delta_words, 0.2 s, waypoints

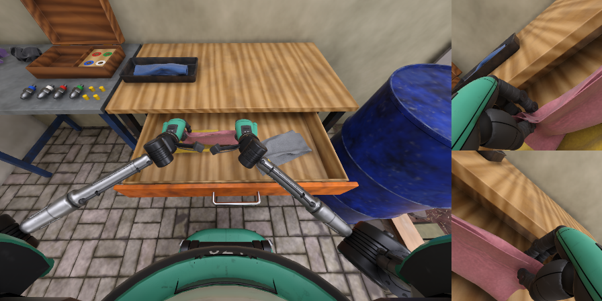R 54 483 380, 0 92 39, -2 -39 92, 0, tips 18 47 121, 21 62 126, 5 61 125, -12 54 122, -28 56 109. L -162 480 381, 0 93 38, 1 38 -93, 0, tips 17 -48 121, 30 -54 126, 3 -55 125, -13 -49 122, -28 -51 109. Base. Head 0 49. Camera 1256, 0 84 54, 100 0 0

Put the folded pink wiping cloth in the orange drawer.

R right 1 down 8 near 12 tipnear 1t502521489i499479492m500492496r500500500l500501500 L left 1 down 7 near 12 tipnear 2t502477487i490518492m501509496r500499500l500500500 B500500500
